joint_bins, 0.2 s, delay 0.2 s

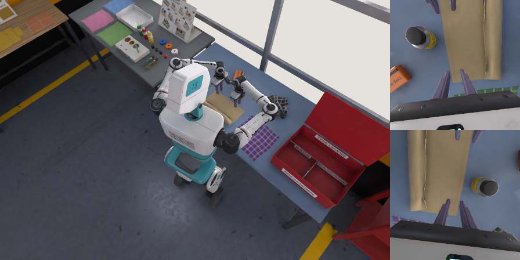R joints 86 21 -93 84 -93 86 -14, 496 -76 49, -1 0 -100, 97 -23 0, 30. L joints 97 18 -110 74 102 -74 -50, 539 98 51, 0 0 -100, -97 23 0, 30. Torso joints 350. Base. Camera -461 -442 1489, 37 32 -87, 53 -84 -8

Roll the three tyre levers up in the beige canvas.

124 127 126 124 125 124 126 59 122 126 127 124 125 132 127 60 128 128 128 128
